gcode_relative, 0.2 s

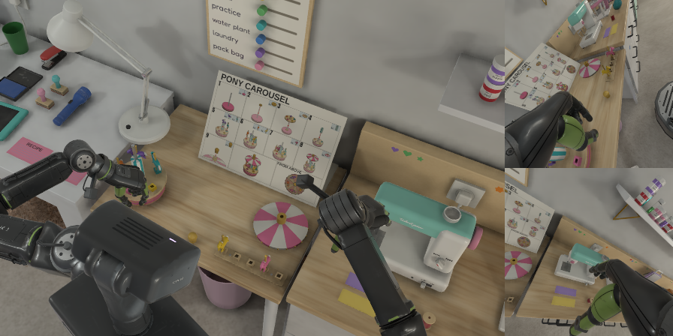R 482 -129 361, 0 0 -100, 100 0 0, 96, tips 15 -12 123, 21 106 124, 4 106 125, -13 107 122, -28 104 102. L 268 404 117, -2 -3 -100, -84 54 0, 7, tips 15 -31 124, 15 -63 125, 7 -44 74, -10 -40 66, -21 -39 60. Base. Camera -112 -392 1329, 45 43 -78, 72 -70 3

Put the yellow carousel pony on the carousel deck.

T1 G91 G1 X-0.1 Y-0.5 Z0.0
T2 G91 G1 X18.3 Y-26.1 Z-1.5 A0.2 B-0.7 C-9.0 S7.7
